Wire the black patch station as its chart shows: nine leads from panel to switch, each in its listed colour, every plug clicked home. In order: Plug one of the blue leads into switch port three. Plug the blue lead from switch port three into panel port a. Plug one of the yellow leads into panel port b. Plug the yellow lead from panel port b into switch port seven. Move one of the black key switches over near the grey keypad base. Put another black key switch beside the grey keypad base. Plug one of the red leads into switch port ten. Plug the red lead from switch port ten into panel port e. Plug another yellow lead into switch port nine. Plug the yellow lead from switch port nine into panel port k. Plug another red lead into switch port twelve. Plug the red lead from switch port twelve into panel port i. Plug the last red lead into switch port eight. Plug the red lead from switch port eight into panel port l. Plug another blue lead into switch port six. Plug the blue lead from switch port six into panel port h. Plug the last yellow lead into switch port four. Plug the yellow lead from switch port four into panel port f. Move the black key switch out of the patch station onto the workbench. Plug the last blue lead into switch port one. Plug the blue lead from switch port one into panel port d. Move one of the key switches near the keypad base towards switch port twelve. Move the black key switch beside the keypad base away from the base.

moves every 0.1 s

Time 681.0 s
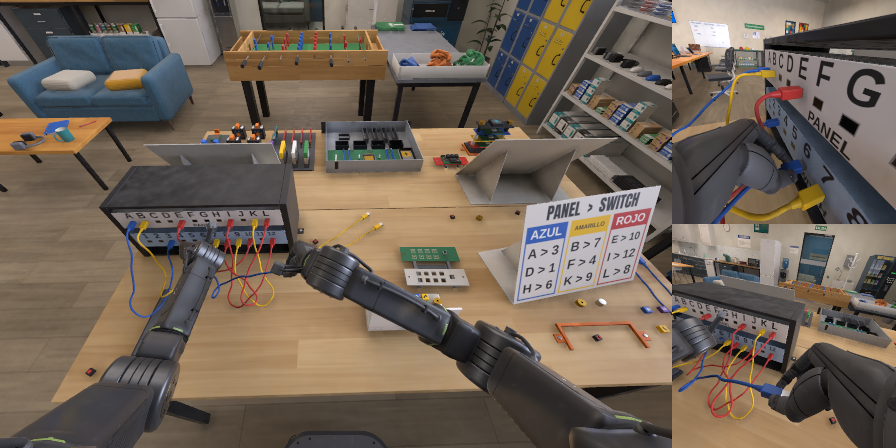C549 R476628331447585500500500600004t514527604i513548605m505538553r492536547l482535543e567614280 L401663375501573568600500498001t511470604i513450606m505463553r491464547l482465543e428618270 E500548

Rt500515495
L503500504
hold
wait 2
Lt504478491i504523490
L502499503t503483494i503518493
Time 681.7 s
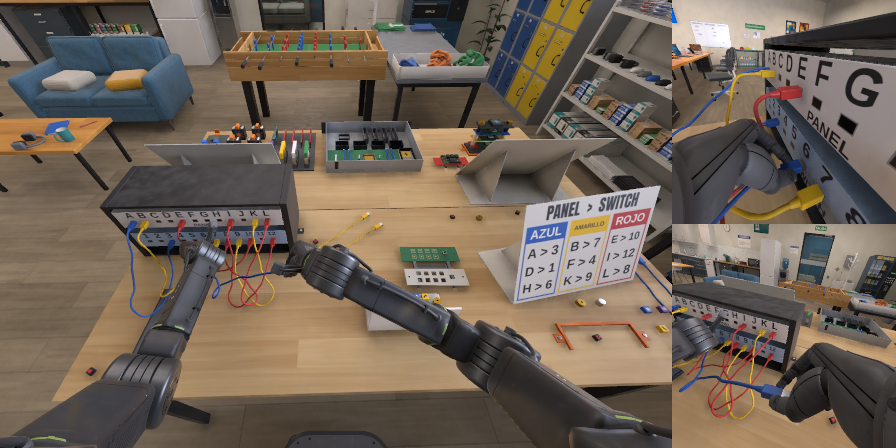C549 R476628331447585500500500600004t513527604i513548605m505538553r492536547l482535543e567614281 L401663375501573568600500499001t511470604i513450606m505463553r491464547l482465543e429617271 E500548

L502499502t502487496i502514495
Lt502490497i502511496
L502500501t502492498i501509497
Lt502493498i501508498m500500501r500500501l500500501
Lt502495499i501507499m500500502r500500502l500501502
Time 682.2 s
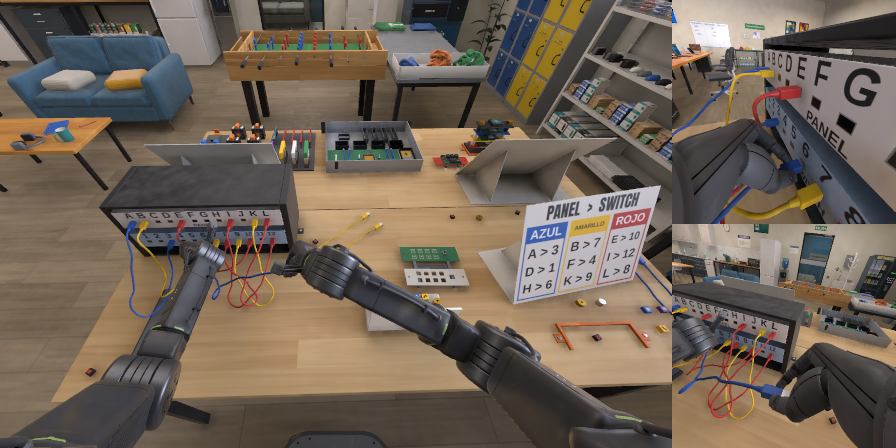C549 R476628331447585500500500600004t513527604i513548605m505538553r492536547l482535543e567614280 L401663375501573568600500499003t511471605i513449606m505463553r491464547l482465543e429618270 E500548

Lm500500503r500501503
L501500500t502496499i501506498m500501503l501501502
Lm500501503r500501502l501501502
Lm500500503r500500502l501501502
Li501506499r500500502l500500502
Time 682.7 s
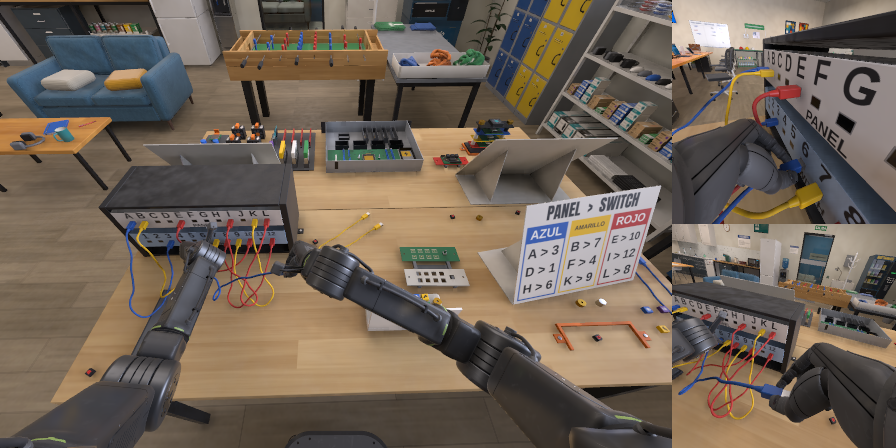C549 R476628331447585500500500600004t513527604i513548605m505538553r492536547l482535543e567614280 L401663375501573568600500498003t512471605i513448606m506463558r492465552l482467547e428618270 E500548

L501499499t501496499m500500502
Ll500500501
Lr500501501
L500500498m500500501
L500500497501501500500
L500500496502502500500l500500501
L501501494503502500500
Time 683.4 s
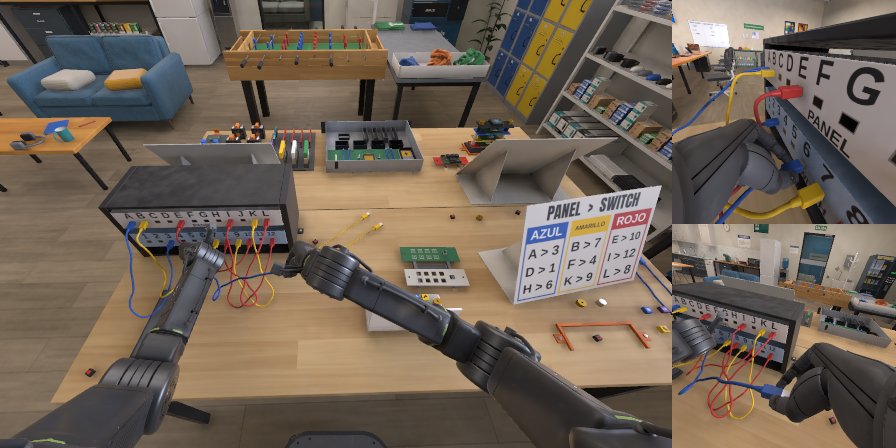C549 R476628331447585500500500600004t513527604i513548605m505538553r492536547l482535543e567614280 L401663374502572569600500498003t513472605i513449606m506464560r492466553l482467548e428618268 E500548

L501501492505503500500i500505499
L500502489506503500500
L499503487506504499500
L499502487506504499500
L500502489506504499500e492503486
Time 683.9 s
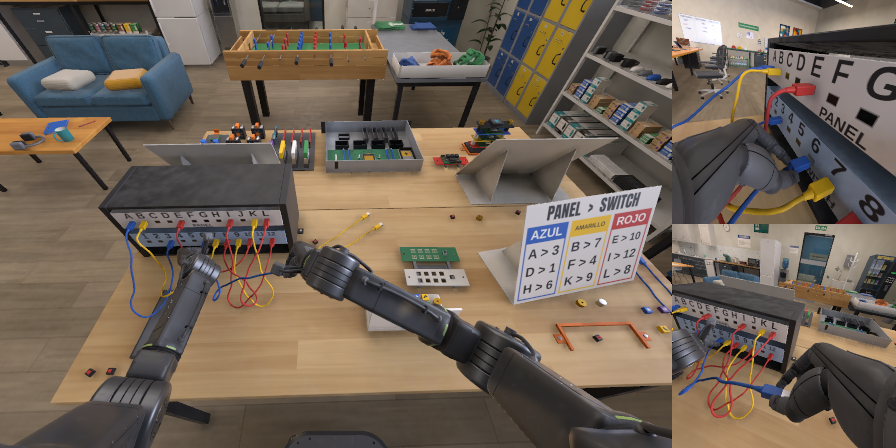C549 R476628331447585500500500600004t513527604i513548605m505538553r492536547l482535543e567614280 L401664370506567574600500493002t513471605i513450606m505464560r492466553l482467549e426620262 E500548

L500501492
hold
hold
hold
hold
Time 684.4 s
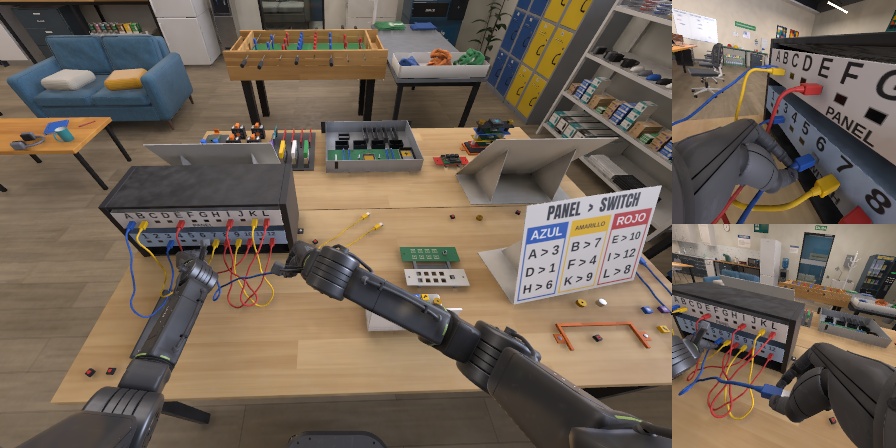C549 R476628331447585500500500600004t513527604i513548605m505538553r492536547l482535543e567614280 L401664369508564576600500490000t513469604i513452606m505464560r492466553l482467549e424621259 E500548

hold
hold
L500500499504502500500t500496499i501503498
L500501499507504499500t500492498i501508497l501500499
L500501501507504499500t501487496i502511495m500500497r500500498l501500498
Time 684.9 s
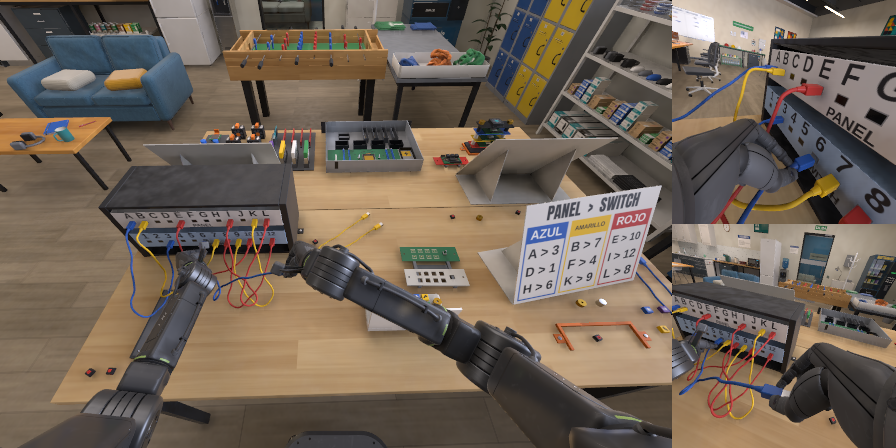C549 R476628331447585500500500600004t513527604i513548605m505538553r492536547l482535543e567614280 L401664369510561579599500488000t513468604i513453605m505464560r492466553l482467548e424621258 E500548

L500500503506503499500i502511496
L500500506r500500498l501500498
L501500509m500500497r500500498l500500498
L502499511r500500498
R501500501 L503499512i502511496m500500497r500500498l500500498
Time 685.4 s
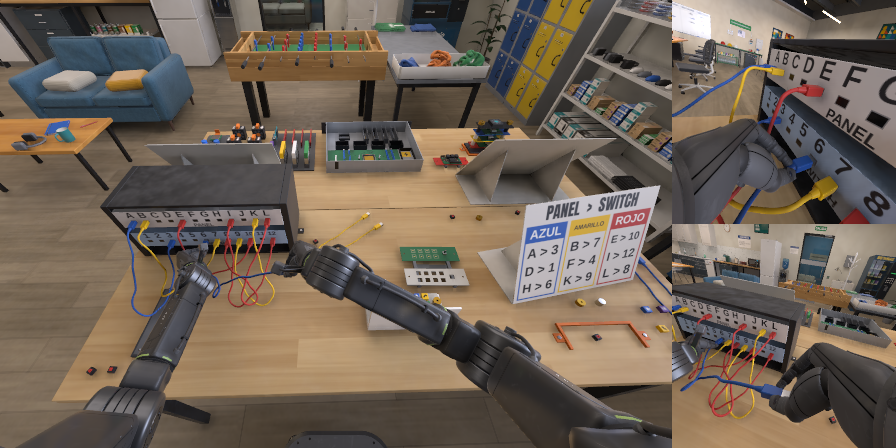C548 R476628332447585500500500600004t513527604i513548605m505538553r492536547l482535543e567614281 L400665371511558581599500486000t511468604i514453605m505464555r492467550l482467545e425621261 E500548

L504499514
L505500515
L505500517m500499499r500499499l500499499
L505500518
L505501517
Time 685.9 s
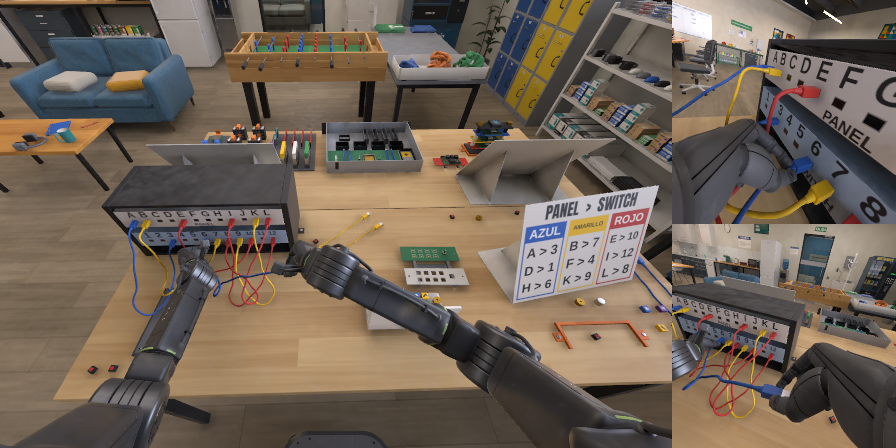C548 R476627332447585501500499600004t513527604i513548605m505538553r492536547l482535543e567614282 L401664374511558581599500487000t511469605i514455604m505463553r492466548l482466544e426620265 E500548

hold
Lr500499499l500499499
hold
hold
hold
R498501513500496501500 L504501510
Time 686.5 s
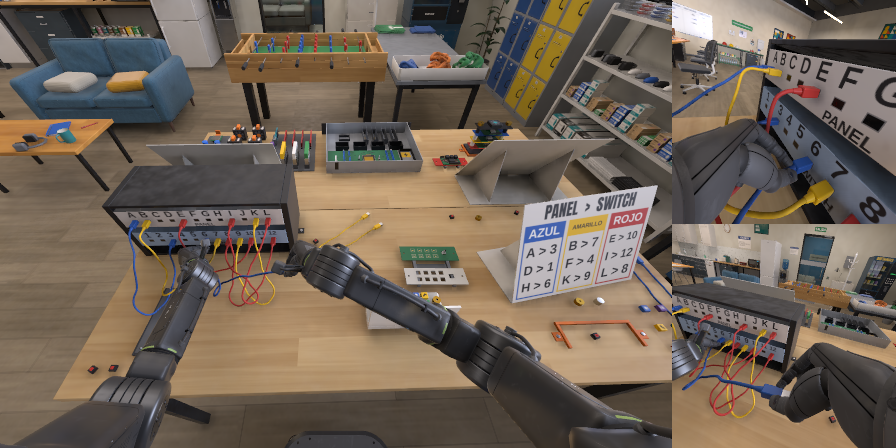C548 R476627333447585501500499600004t513527604i513548605m505538553r492536547l482535543e567614283 L401664375510558581599500487000t512470605i514455604m505463553r492465547l482465543e426620266 E500548

R494501522499491501500 L503500505
R490501532499486501500 L502500501
R488500536499483502500 L502500498r500499500
R486498539500481502500 Lt502492497i501505498m500500502r500500501l500500501
R485497539500480502500 L502499498t501502499i500497500m500500504r500501503l500501503
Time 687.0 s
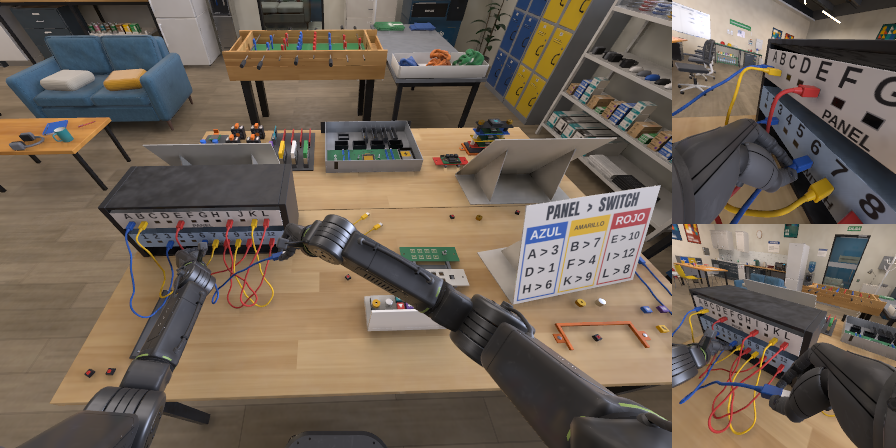C549 R471628344447584487477501597004t513527604i513548605m505538553r492536547l482535543e565608288 L400664371511558581599500486000t512469604i514453605m505463554r492465548l481465543e425621260 E500548

R485496537500481502500 L502497497t500508500i499491501m500500506r500500505l501502506
R487496533500483502500 L501495494t500509500i499490500m500500505r500501504l500501503
R490496527500486502500 L500492489i499492500r500501503e491500488
R492496521501489502500 L498488483t500503500i499497500m500500504r500500503l500500501
R495497512 L498483477r500501505l501501503
